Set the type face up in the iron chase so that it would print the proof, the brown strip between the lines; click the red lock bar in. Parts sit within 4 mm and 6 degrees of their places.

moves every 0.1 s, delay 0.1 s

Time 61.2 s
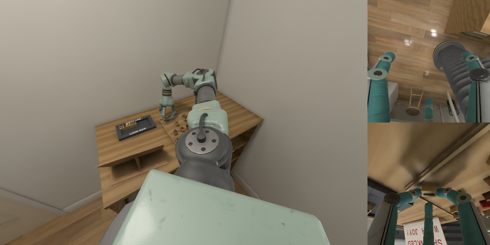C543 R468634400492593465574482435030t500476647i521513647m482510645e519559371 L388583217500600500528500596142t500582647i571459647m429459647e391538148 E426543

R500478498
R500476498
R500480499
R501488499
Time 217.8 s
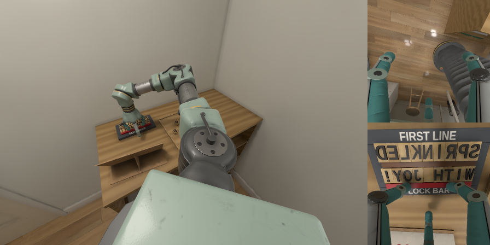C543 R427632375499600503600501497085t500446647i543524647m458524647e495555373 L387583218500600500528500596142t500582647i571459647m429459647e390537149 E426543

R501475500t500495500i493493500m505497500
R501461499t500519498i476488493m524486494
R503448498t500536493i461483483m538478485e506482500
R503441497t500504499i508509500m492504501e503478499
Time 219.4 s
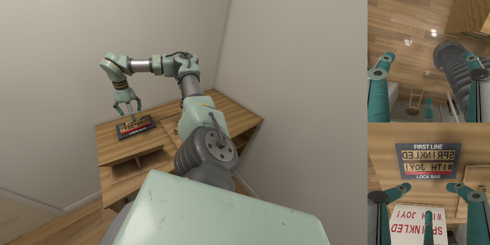C543 R428603374500600500600500498081t500451646i542524646m458524647e499545371 L388583217500600500528500596142t500582647i571459647m429459647e391537148 E426543

hold
hold
hold
hold
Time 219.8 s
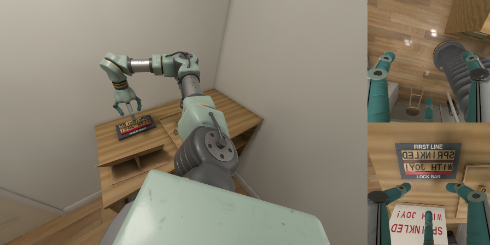C543 R428603374500600500600500498081t500451646i542524646m458524647e499545371 L388583217500600500528500596142t500582647i571459647m429459647e391537148 E426543

done
